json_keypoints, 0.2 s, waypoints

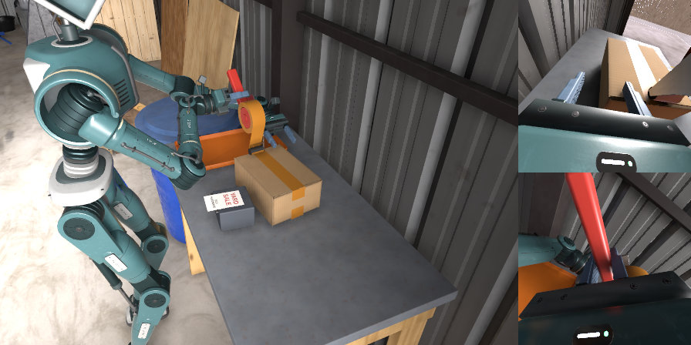R 505 141 1066, 96 28 0, 20 -68 70, 22. L 633 63 907, 22 -93 -30, -97 -23 1, 70. Base. Camera 272 -1116 1609, 18 81 -56, 97 -23 -1
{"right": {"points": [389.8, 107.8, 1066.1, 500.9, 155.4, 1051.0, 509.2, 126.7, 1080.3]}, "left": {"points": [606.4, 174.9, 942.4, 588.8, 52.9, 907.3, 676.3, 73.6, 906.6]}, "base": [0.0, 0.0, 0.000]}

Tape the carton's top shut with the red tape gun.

{"right": {"points": [382.9, 134.3, 1059.5, 496.2, 174.3, 1051.0, 500.1, 161.1, 1065.5]}, "left": {"points": [605.6, 175.1, 936.6, 588.3, 54.1, 898.3, 675.7, 74.9, 898.4]}, "base": [0.1, -0.1, 0.000]}
